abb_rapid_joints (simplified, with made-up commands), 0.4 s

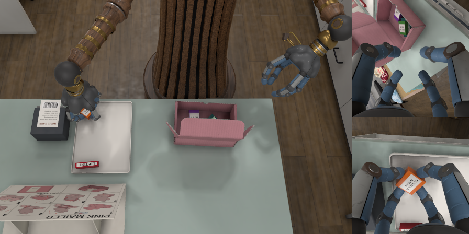R joints 11 4 19 83 -1 -86 -78, 503 -472 874, 0 0 -100, 66 75 0, 40, tips 0 -30 178, 30 0 178, -1 30 178, -30 -1 178. L joints -24 -22 37 113 55 -79 -27, 480 230 1035, 37 -60 -71, -86 6 -50, 60, tips 0 40 179, 40 0 179, 0 -40 179, -40 0 179. Torso joints 692. Base. Camera 1035 -171 2040, -40 4 -92, 2 100 4
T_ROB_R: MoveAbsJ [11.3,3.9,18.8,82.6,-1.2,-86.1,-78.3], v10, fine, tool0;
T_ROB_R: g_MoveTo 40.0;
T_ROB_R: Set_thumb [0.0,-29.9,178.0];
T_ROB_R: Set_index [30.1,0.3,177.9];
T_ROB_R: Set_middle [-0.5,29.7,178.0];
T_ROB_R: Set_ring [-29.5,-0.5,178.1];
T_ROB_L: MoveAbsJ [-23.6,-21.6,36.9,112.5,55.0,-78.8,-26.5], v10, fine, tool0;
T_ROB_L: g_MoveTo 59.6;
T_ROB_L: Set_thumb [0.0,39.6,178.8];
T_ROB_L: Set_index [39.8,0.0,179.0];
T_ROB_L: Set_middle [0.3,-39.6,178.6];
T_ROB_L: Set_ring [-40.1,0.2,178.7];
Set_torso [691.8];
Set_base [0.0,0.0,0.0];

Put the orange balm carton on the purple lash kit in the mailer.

T_ROB_R: MoveAbsJ [7.3,-2.6,15.1,97.5,2.2,-91.9,-69.2], v300, fine, tool0;
T_ROB_R: g_MoveTo 25.5;
T_ROB_R: Set_thumb [0.0,-20.1,173.8];
T_ROB_R: Set_index [14.2,0.1,170.5];
T_ROB_R: Set_middle [-0.3,13.7,170.5];
T_ROB_R: Set_ring [-13.4,-0.3,170.5];
T_ROB_L: g_MoveTo 59.9;
T_ROB_L: Set_thumb [0.0,40.1,179.2];
T_ROB_L: Set_index [40.3,0.1,178.7];
T_ROB_L: Set_middle [-0.4,-39.2,179.1];
T_ROB_L: Set_ring [-40.0,0.0,179.5];
Set_base [-0.1,0.0,0.0];
